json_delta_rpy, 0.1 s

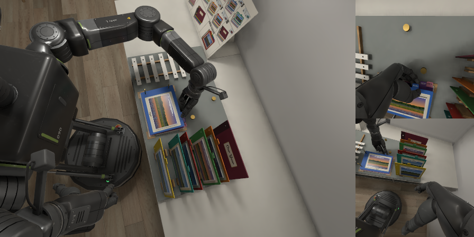R 251 -190 1104, -43 22 -88, 90 -1 -44, 96, tips 15 -12 123, 23 106 124, 6 106 125, -10 40 66, -22 39 60. L 499 128 848, -38 -66 -65, -23 -61 76, 13, tips 15 -33 125, 24 -61 125, 7 -61 125, -10 -40 66, -22 -39 59. Base. Camera 426 -155 1592, 6 33 -94, 99 8 9

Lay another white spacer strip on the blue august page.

{"left": {"position": {"x": 1.3, "y": 0.9, "z": 0.6}, "rotation": {"roll": 0.5, "pitch": -0.9, "yaw": -0.5}, "grip": 0.13}}
